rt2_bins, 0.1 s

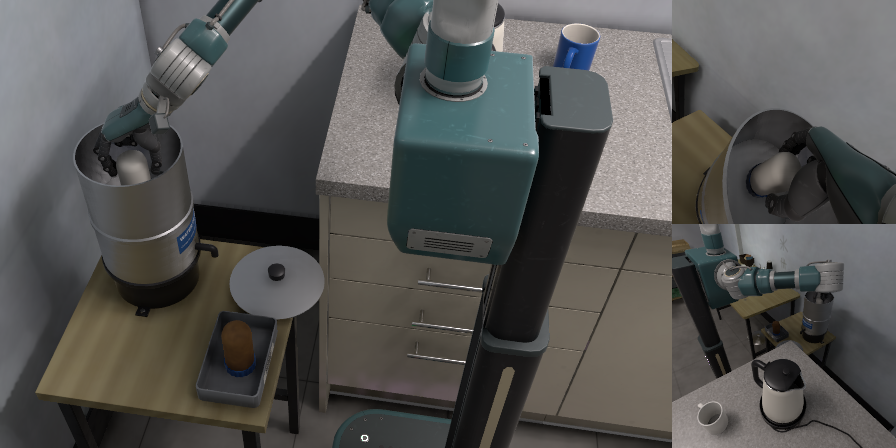R 563 -149 291, 0 -1 -100, 99 12 0, 55, tips 15 11 124, 23 82 126, 6 82 125, -10 40 65, -21 39 60. Base. Camera 84 771 1189, 9 -68 -72, -99 -15 2

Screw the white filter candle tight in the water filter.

0 128 129 128 129 128 154 109 128 128 128 128 128 128 128 128 128 128 128 128 128 128 128 128 128 128
